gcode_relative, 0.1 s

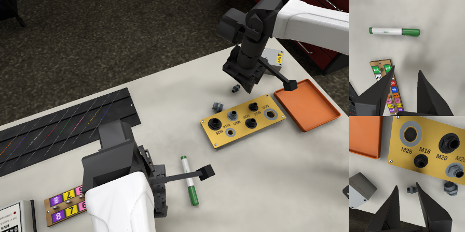R 459 -186 64, 5 -10 -99, -31 95 -11, 39. L 321 210 99, 0 -1 -100, -88 47 -1, 51. Camera 241 217 612, 42 -23 -88, -52 -85 -3

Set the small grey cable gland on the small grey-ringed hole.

T1 G91 G1 X-0.5 Y2.3 Z0.0 A-1.6 B-1.8 C-7.1 S38.9
